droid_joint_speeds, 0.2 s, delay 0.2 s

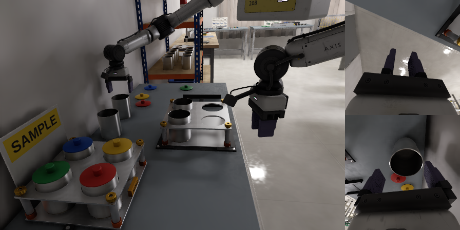R joints 44 50 -55 71 64 -78 -30, 547 -450 145, 0 0 -100, 70 -72 0, 94. L joints 69 50 -100 105 69 -69 26, 460 252 178, 0 0 -100, -56 -83 0, 32. Torso joints 537. Base. Camera 951 528 471, -53 -74 -42, -79 60 -5

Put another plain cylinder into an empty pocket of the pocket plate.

[0.00, 0.00, 0.00, 0.00, 0.00, 0.00, 0.00, 0.00, 0.00, 0.00, 0.00, 0.00, 0.00, 0.00, 0.00, 0.66, 0.000, 0.000, 0.000, 0.00]
